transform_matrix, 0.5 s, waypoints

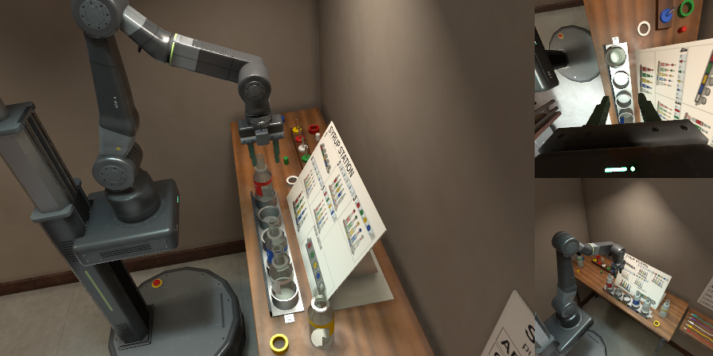R 473 -110 235, 0 0 -100, 100 -5 0, 51. Base. Camera 425 -963 892, 4 76 -65, 98 -15 -11
matrix: 0.052 0.999 0.000 0.473 0.999 -0.052 -0.003 -0.110 -0.003 0.000 -1.000 0.235; gripper: 0.051
base: 0.000 0.000 0.000

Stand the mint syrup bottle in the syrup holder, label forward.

matrix: -0.094 0.996 0.000 0.489 0.996 0.094 -0.001 0.087 -0.001 0.000 -1.000 0.236
